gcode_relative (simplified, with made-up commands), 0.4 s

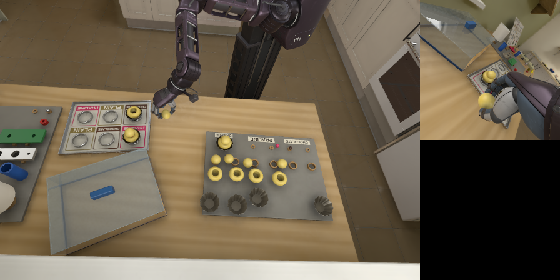R 167 -666 119, 0 1 -100, -15 -99 -1, 28, tips 12 18 104, 20 59 105, 5 59 105, -8 35 50, -18 34 45. Base. Camera 628 -788 770, -39 29 -87, 48 87 7

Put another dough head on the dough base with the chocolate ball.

G91 G1 X-76.4 Y-60.2 Z-0.4 A0.0 B0.1 C-13.4 S12.8
